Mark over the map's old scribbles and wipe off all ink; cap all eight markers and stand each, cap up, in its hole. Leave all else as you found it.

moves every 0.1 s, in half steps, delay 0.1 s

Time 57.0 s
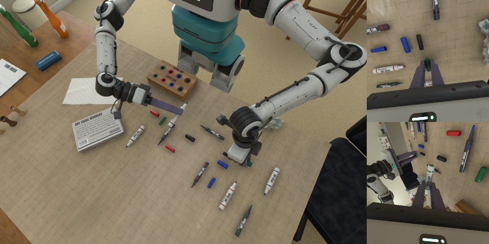C564 R488654335587547484467579551016e422617420 L543675294519597486561499579016e596603340

R504504502500500500500e500504500 L438458588522562513500e510484505
Re499496498 L426464601523574517500
L420464609524582522500
L417462615519586525500
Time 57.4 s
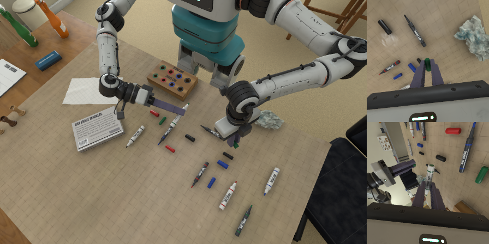C564 R489655335587547484467580550016e422618420 L531665312505600494589498545016e598600341

L418462616514584528500
L420462612511580531500
L423464604508576530500
L429470586504568529500e482492492
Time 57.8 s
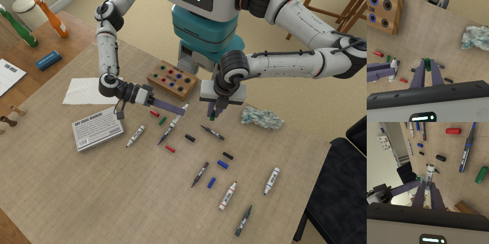C564 R489655335587546484467580550016e421617420 L514656336486599507597515484016e597599340

L437478565501554526500e481494490
L455488534502532517500
L475498508501514507500
L490500498
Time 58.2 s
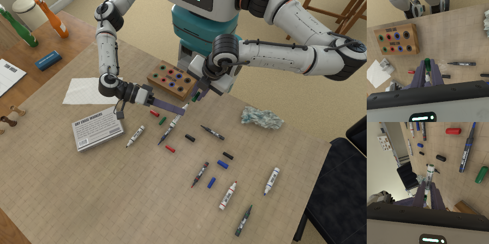C564 R489655335587546484467580550016e421617421 L501651350474595516580531448016e593599338

hold
hold
hold
L499500498
R501500502 L497500497
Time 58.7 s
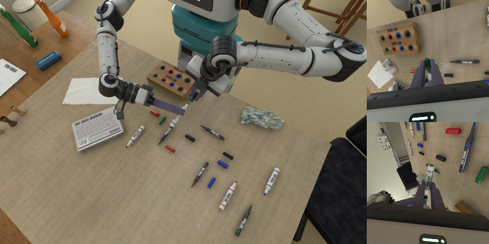C564 R489655335587547484467580550016e421617421 L500651350473595517578532446016e592599338

R505498506 L495502494
R509498511 L492504491
R510496512 L490504488
R510496515 L488504486
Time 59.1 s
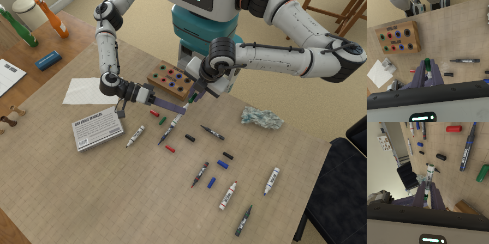C564 R490655336587547484467580550016e420617422 L498652349473595517578532447016e591599337

R509496513 L490504488
R509498511 L491502489
R511496509 L492500488498500501500
R513496512 L492500488
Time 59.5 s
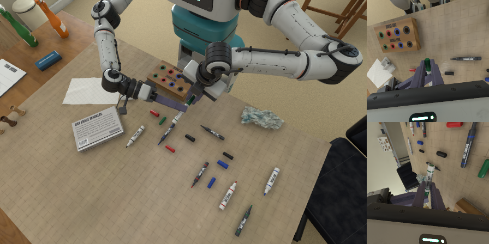C564 R491654338586547482467580551016e417617424 L497653347474595518578532446016e589599336

R511498509 L496500493
R507498505 L500498497
hold
R505500503 L500500497
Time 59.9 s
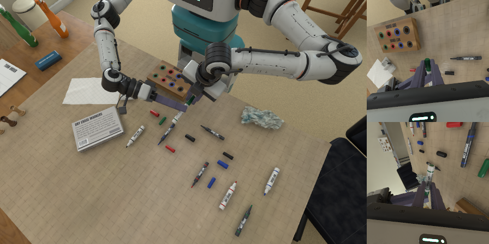C564 R491654338587547483467580551016e418617423 L497653347474595518578532446016e589599336

hold
hold
R504500502500498500516
hold
hold
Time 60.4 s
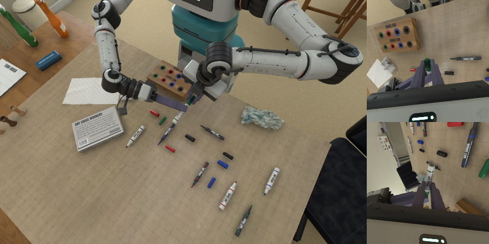C564 R491654338587547483467580550016e418617423 L497653347473595517578532446016e589599336

hold
R501500502
hold
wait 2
R490496501
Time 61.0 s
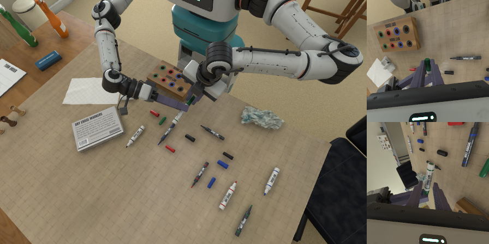C564 R492654339587547484467580550032e418617423 L497653347473595517578532446016e589599336

R476490505
R452490512502502496500 L501500507506498500500
R430494521502506493500 L497500518514496498500
R408504532504510489500 L481494548532488494500
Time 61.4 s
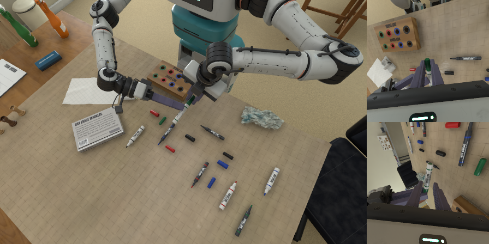C564 R486653340587546483468580551032e415617425 L497653347473595518578533447016e589600337

R392512541505512485500 L462486581550482488500
R385518544506512482500 L443474605567478482500e432508477
R386520543506512482500 L432466617574476478500
R392518541507512483500 L431462616573478474500
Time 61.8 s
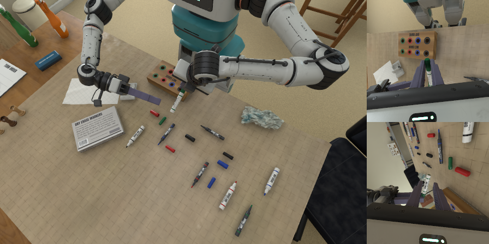C564 R464655348590537477481581556032e405622439 L489649363477585547587540471016e579601333

R404514536505510485500 L434462613572482470500
R429512528504506489500 L432462611572486464500e408540498
R452510518503504492500 L433462609569490461500e406554507
R477504510 L441478591558494466500e418576518
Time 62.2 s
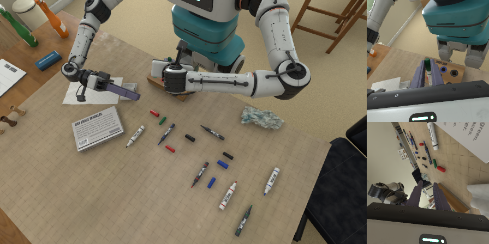C564 R443658356591528471494580560032e401626447 L474641389485553584597523502016e559609331

R493502504 L455496568545498472500e439584527
L477512538525498483500e466562522
L492520515509498495500e491538514
L498514504
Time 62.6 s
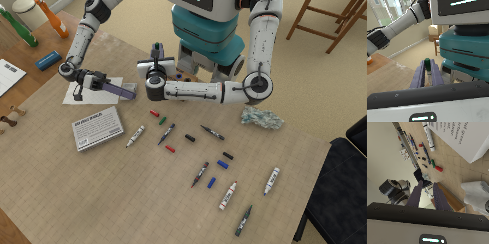C564 R440659357592527470497580560032e400626448 L465639404492525597600500508016e545624336

L500506500500500500500
hold
hold
L502502499
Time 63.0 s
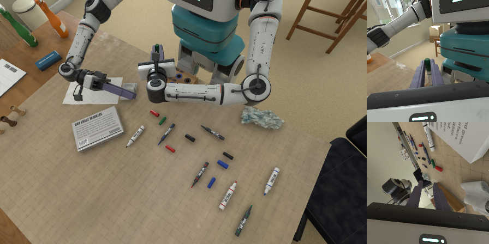C564 R440659357592527470496580560032e401626448 L464641404492524597600499509016e545626337

L503504497
L503512497
L502520499
L500528500
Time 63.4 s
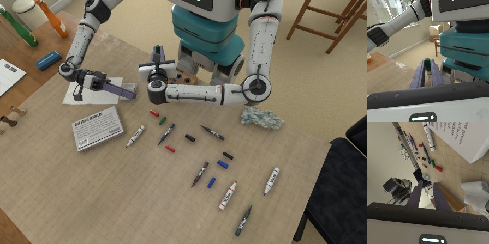C564 R440659357592527470496580560032e401626448 L465643404492524597600499509016e546627337

L498534501
L498534501
L500530500
L500518500
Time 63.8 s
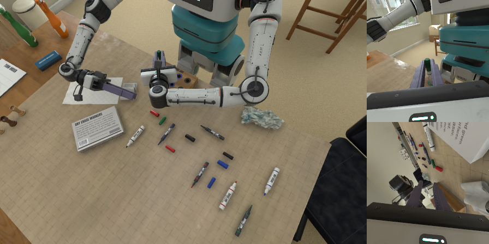C564 R440659357592527470496580560032e401626448 L465650404492524597600499509016e545630338

L500506500
hold
L500500500
L499500498500500500516
hold
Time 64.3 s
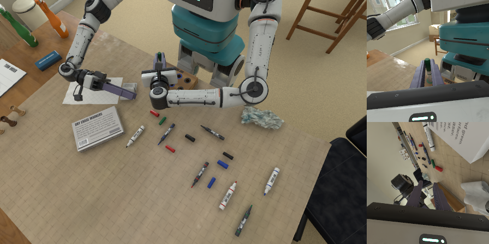C564 R440659357592527470496580560032e401626448 L465652404492524597600499509016e545631339

L500500500
hold
hold
hold
